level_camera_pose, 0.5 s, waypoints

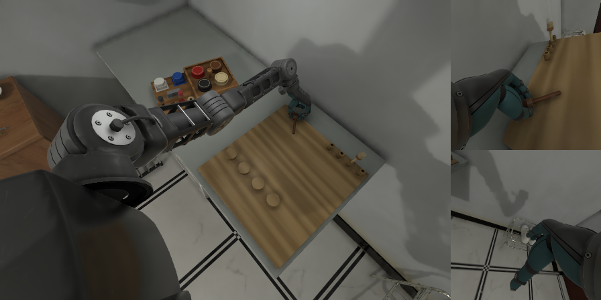R 342 573 -440, 0 100 0, 95 0 31, 96, tips 15 -12 123, 21 106 124, 4 106 125, -13 107 122. L 305 717 513, -4 97 -22, -99 -1 16, 20, tips 15 -30 124, 24 -64 125, 6 -64 125, -10 -40 62. Base. Head 72 64. Camera 1502, 0 90 44, 100 0 0
R585643140500600500595500531096t500500500i500500500m500500500r500500500 L576679378496597478401499516020t500500500i500500500m500500500r500500500 B500500500 E500500

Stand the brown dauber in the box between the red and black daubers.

L575673379497598482401499513005t501493498i499505499m500503499r500499496 E499500
